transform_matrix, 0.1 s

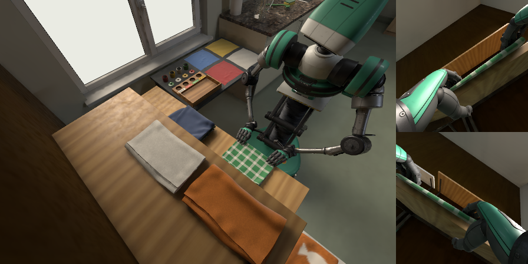R 457 -107 -19, 96 17 -23, 22 9 97, 57, tips 15 11 124, 21 83 125, 4 83 125, -13 83 122, -28 85 109. L 461 78 -23, 96 -18 -23, -21 10 -97, 58, tips 15 -11 124, 21 -83 125, 4 -83 125, -13 -84 121, -28 -86 109. Base. Camera 1036 133 949, -39 -43 -81, -68 73 -6
right matrix: -0.189 0.222 0.956 0.457 0.981 0.087 0.174 -0.107 -0.044 0.971 -0.235 -0.019; gripper: 0.057; thumb: 0.015 0.011 0.124; index: 0.021 0.083 0.125; middle: 0.004 0.083 0.125; ring: -0.013 0.083 0.122; little: -0.028 0.085 0.109
left matrix: -0.195 -0.214 0.957 0.461 -0.979 0.096 -0.178 0.078 -0.053 -0.972 -0.229 -0.023; gripper: 0.058; thumb: 0.015 -0.011 0.124; index: 0.021 -0.083 0.125; middle: 0.004 -0.083 0.125; ring: -0.013 -0.084 0.121; little: -0.028 -0.086 0.109
base: 0.000 0.000 0.000

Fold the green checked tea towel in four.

right matrix: -0.189 0.223 0.956 0.457 0.981 0.087 0.174 -0.108 -0.044 0.971 -0.235 -0.021; gripper: 0.058; ring: -0.013 0.084 0.122
left matrix: -0.194 -0.215 0.957 0.461 -0.979 0.096 -0.177 0.078 -0.053 -0.972 -0.229 -0.023; gripper: 0.057; middle: 0.004 -0.084 0.125; little: -0.028 -0.085 0.109
